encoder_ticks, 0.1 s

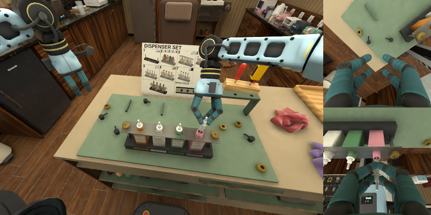R joints 119 18 -124 78 -31 100 -45, 402 -98 207, -60 -1 -80, 1 -100 1, 0, tips 19 -4 130, 19 6 130, -19 10 131, -19 -12 131. L joints 124 68 -106 101 -75 104 -98, 446 347 259, 0 0 -100, -65 -76 0, 23, tips 19 19 131, 19 -20 131, -19 -20 131, -19 20 131. Torso joints 700. Base. Camera 132 12 548, 66 9 -75, 13 -99 0
3399,2253,633,2941,1695,3191,1540,0,19,-4,130,19,6,130,-19,10,131,-19,-12,131,3461,2822,843,3192,1195,3226,937,23,19,19,131,19,-20,131,-19,-20,131,-19,20,131,700,0,0,2048

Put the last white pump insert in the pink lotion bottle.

3397,2254,631,2943,1692,3185,1539,0,19,10,121,19,-17,115,-19,-17,115,-19,15,115,3460,2822,843,3192,1195,3226,937,23,19,19,132,19,-20,131,-19,-20,131,-19,19,131,700,0,0,2048
